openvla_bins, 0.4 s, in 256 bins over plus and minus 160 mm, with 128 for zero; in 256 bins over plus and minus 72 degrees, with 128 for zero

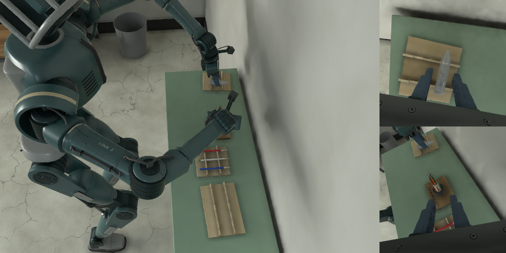R 119 -24 1282, 10 -5 99, 99 14 -10, 28. L 117 -199 1570, 25 60 76, -3 79 -61, 37. Base. Camera 1154, 0 -62 -79

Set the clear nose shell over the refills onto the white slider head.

128 128 128 128 128 128 64 130 131 132 128 128 128 85 128 128 128
